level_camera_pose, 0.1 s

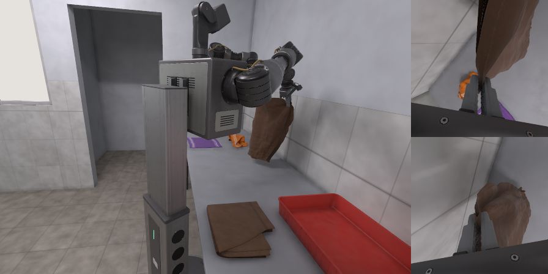R 541 156 1256, 35 89 30, -67 46 -58, 7. L 391 144 1427, 34 89 31, -67 46 -58, 7. Base. Camera 638, 1 30 95, 100 -4 0
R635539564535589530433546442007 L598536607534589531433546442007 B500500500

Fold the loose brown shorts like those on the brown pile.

R637540567538586533435550443004 L600536609537587532434549443005
